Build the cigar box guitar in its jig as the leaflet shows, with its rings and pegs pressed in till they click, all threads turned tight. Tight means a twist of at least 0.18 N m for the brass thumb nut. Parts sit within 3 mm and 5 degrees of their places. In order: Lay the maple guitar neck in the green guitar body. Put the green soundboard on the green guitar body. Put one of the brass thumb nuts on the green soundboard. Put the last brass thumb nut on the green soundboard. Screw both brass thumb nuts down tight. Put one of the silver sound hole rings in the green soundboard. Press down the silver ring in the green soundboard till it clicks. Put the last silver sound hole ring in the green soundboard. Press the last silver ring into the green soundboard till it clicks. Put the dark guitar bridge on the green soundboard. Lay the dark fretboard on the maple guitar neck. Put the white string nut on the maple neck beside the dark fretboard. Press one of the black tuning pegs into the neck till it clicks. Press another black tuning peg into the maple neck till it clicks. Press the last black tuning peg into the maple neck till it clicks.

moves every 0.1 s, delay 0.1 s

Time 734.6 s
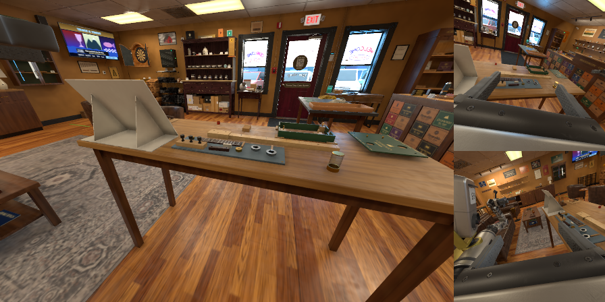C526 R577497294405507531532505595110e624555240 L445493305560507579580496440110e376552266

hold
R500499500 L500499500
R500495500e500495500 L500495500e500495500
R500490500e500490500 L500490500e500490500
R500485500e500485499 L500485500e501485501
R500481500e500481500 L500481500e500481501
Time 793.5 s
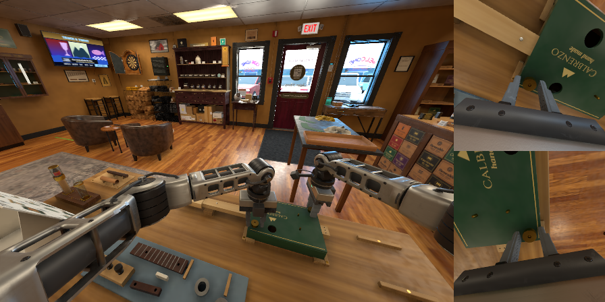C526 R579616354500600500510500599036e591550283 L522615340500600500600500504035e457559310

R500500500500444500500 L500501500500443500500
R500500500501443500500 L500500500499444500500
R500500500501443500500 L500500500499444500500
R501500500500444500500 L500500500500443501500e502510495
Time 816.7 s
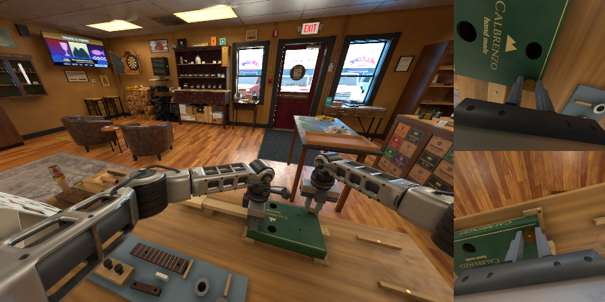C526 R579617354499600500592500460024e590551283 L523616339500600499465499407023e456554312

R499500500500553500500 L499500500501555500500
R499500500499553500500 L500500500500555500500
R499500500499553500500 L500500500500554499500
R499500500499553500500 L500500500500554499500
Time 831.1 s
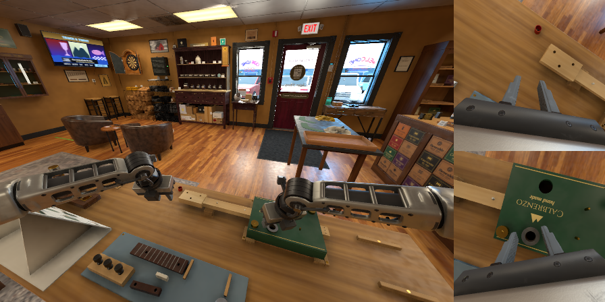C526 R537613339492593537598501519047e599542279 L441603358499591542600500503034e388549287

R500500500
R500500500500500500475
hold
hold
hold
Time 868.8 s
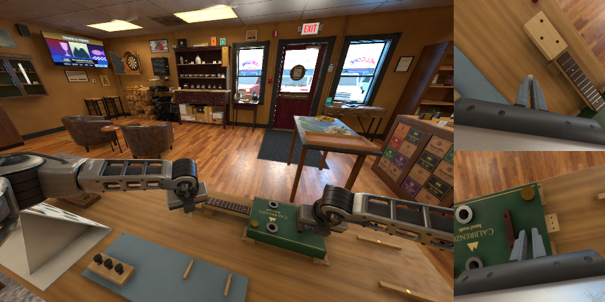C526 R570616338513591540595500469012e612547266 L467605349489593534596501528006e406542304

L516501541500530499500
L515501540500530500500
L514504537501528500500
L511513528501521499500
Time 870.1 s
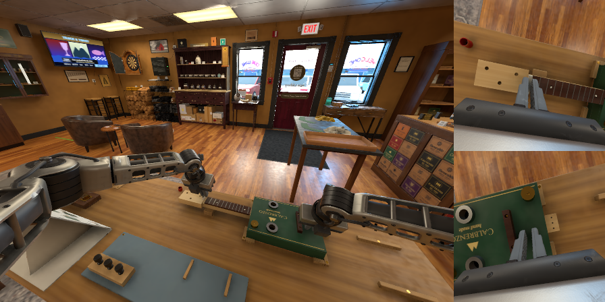C526 R570616338513591540595500469012e612547266 L476612373511593534595500469006e416546308

L500506500
L501505500
L501504500
L503502500
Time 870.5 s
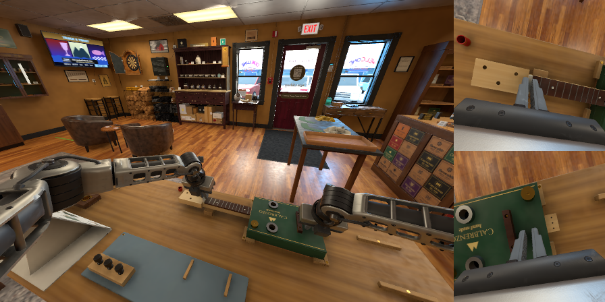C526 R570616338513591540595500469012e612547266 L476614372511593534595500469006e416547308

L503502500
L501502500
L500503500
L499504501
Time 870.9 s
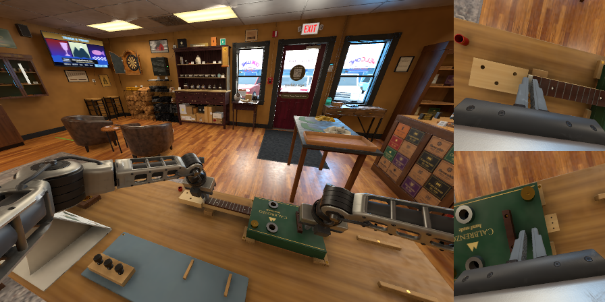C526 R570616338513591540595500469012e612547266 L476615372511593534595500469006e416547308

L499504501
hold
hold
L499502501499500500511
hold
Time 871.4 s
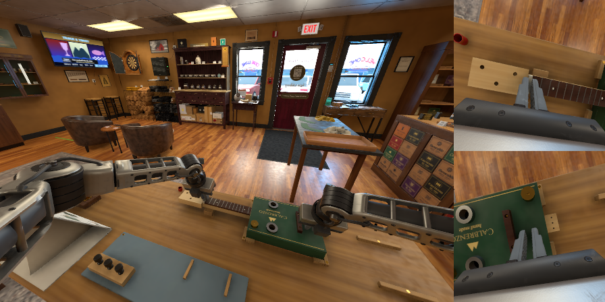C526 R570616338513591540595500469012e612547266 L476615372511593534595500469006e416548308

hold
hold
L501497500
L500485497
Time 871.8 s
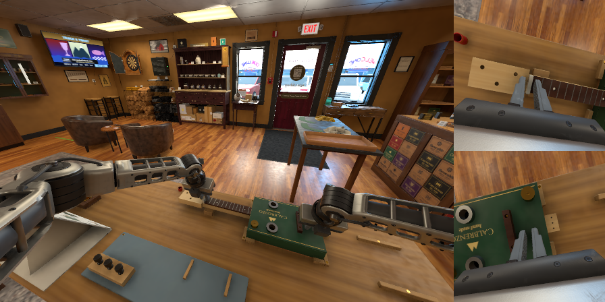C526 R570616338513591540595500469012e612547266 L476616372511594533595500469017e416548308

L496474493500498500500
L488473483500492500500
L480480472500485500503e474486488
L472491463500479500500e472489485
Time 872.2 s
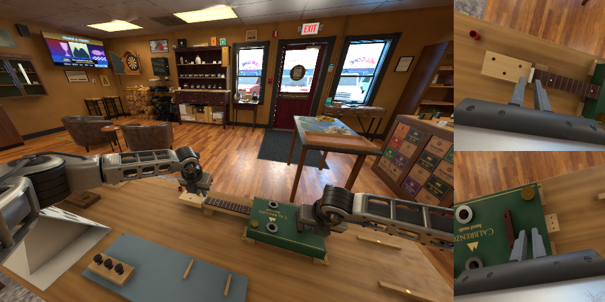C526 R570616338513591540595500469012e612547266 L472606367509593535597500477019e412544307

L467500458499474501500
L465504455499472501500
L465504454500472500503
L464505453499472500500
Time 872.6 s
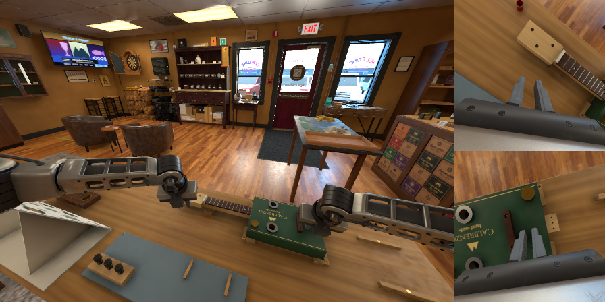C526 R570616338513591540595500469012e612547266 L459605349495593536599500514023e399541299

L465505453499472500500
L465504453499472501500
L465504453499472501503
L465505452499472501500e478498473
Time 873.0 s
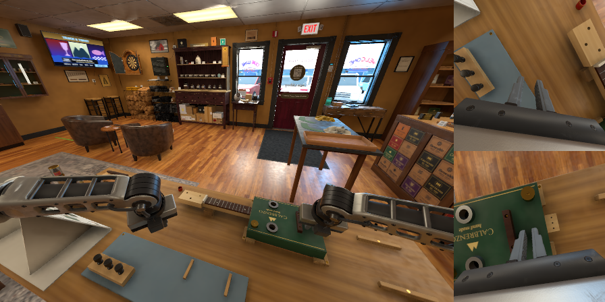C526 R570616338513591540595500469012e612547266 L444606329482593531585500552026e388542289

L466504453499472500500
L469503457499475500500
L474503464499479501500
L486503480499488501500
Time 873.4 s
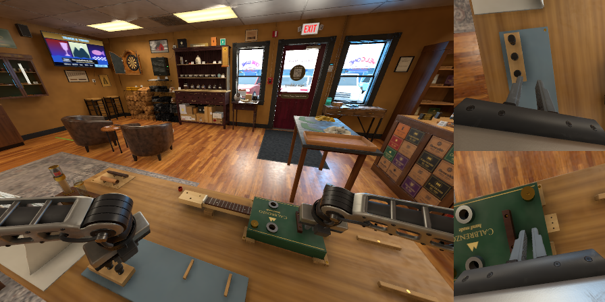C526 R570616338513591540595500469012e612547266 L430608309472593522560499580026e380542276

L496501494
hold
hold
L496511503
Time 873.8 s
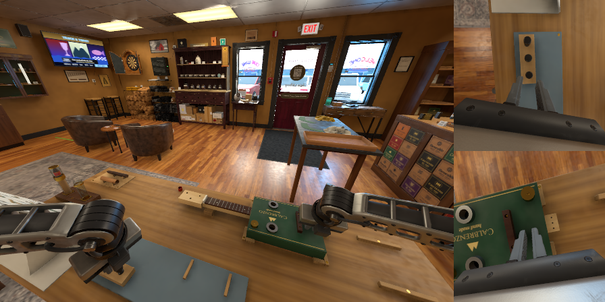C526 R570616338513591540595500469012e612547266 L428608306470593519554500584026e378542272

L492520504
R500504500499500500500 L491523504
L494520504
L496514504
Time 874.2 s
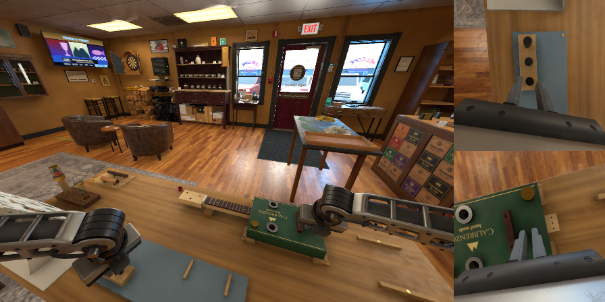C526 R570616338513591539595500469012e612547266 L425615307470593519554500584026e377543272

L498508503
L499504501
hold
hold
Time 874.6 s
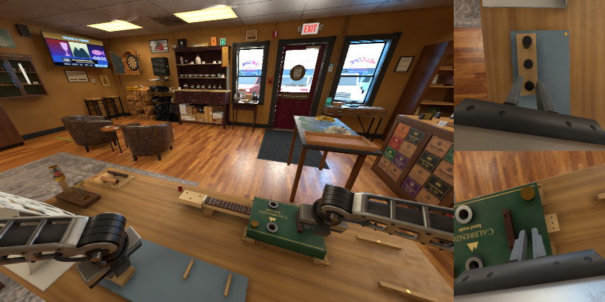C526 R570616338513591539595500469012e612547266 L424619308470593519554500584026e378544272

L500500500500500500496
hold
hold
L501500501500500500478
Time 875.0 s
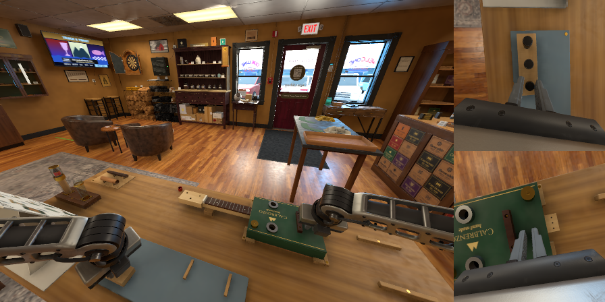C526 R570616338513591539595500469012e612547266 L424619308470593519554500584022e377544271

hold
hold
L500500501
hold
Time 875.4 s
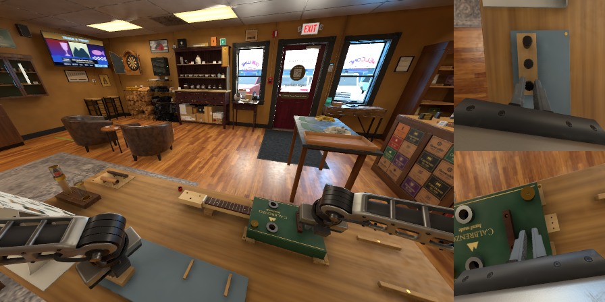C526 R570616338513591539595500469012e612547266 L424619308470593519554500584016e378544272

hold
L500485500
L500469501
L502460504
L505459508499501500500
